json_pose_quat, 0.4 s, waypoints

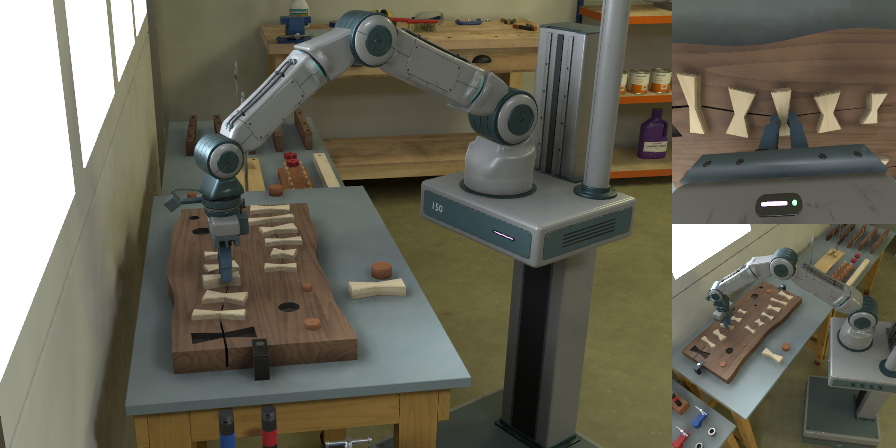R 694 -60 64, -1 0 -100, -36 -93 1, 14. Base. Camera 1357 1238 723, -54 -76 -36, -82 58 0
{"arm": {"position": [0.694, -0.060, 0.064], "rotation": [0.002, 0.983, -0.183, -0.003], "gripper": 0.014}, "base": [0.000, 0.000, 0.000]}

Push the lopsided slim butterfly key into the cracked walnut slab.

{"arm": {"position": [0.694, -0.060, 0.049], "gripper": 0.000}}
